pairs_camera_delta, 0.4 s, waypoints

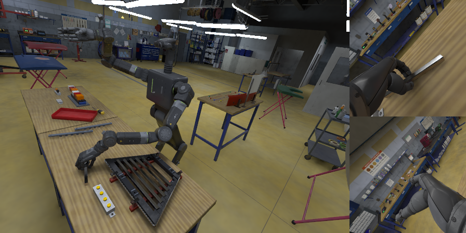R -590 -470 904, -30 47 -83, -95 -25 21, 96, tips 15 -12 123, 21 106 124, 4 106 125, -13 107 122, -28 104 102. L -497 281 914, -26 89 38, 88 5 48, 20, tips 15 -30 124, 22 -65 125, 5 -65 125, -10 -40 66, -22 -39 60. Base. Camera 1587, 15 -89 -43

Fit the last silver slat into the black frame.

R: position x=+0 y=+0 z=+1 rotation rx=+0.0 ry=+0.1 rz=+0.0 | L: position x=-1 y=+0 z=+0 grip=-9 thumb thumb_x=+1 thumb_y=-6 thumb_z=+0 index index_x=+0 index_y=+3 index_z=+0 middle middle_x=-2 middle_y=+5 middle_z=+0 ring ring_x=+0 ring_y=+0 ring_z=+0 little little_x=+0 little_y=+0 little_z=-1 | base forward=+0 left=-1 turn_left=+0.0
